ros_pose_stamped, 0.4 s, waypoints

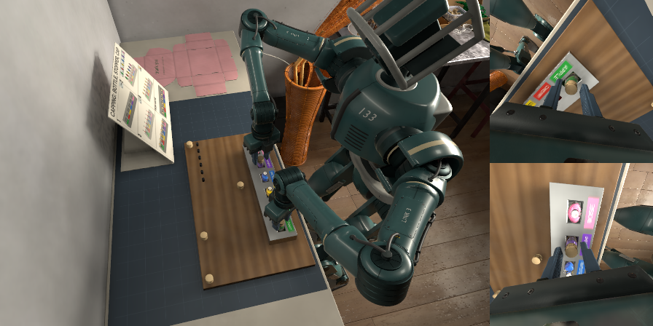R 348 -91 77, 0 0 -100, -95 -31 0, 35. L 349 157 77, 0 0 -100, 86 51 0, 35. Base. Camera 551 572 914, -14 -61 -78, -98 22 0
right_pose: {position: {x: 0.3485, y: -0.0912, z: 0.0767}, orientation: {x: 0.808, y: -0.589, z: 0.000, w: 0.001}}
right_gripper: {position: 0.0348}
left_pose: {position: {x: 0.3486, y: 0.1570, z: 0.0766}, orientation: {x: -0.497, y: -0.868, z: 0.000, w: 0.001}}
left_gripper: {position: 0.0349}
base: {forward: 0.0000, left: 0.0000, turn_left: 0.000}

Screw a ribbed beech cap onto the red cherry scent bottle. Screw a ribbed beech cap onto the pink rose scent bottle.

right_pose: {position: {x: 0.3494, y: -0.0912, z: 0.0880}, orientation: {x: 0.808, y: -0.589, z: 0.000, w: 0.001}}
left_pose: {position: {x: 0.3496, y: 0.1569, z: 0.0910}, orientation: {x: -0.497, y: -0.868, z: 0.000, w: 0.001}}
base: {forward: -0.0001, left: -0.0001, turn_left: 0.000}
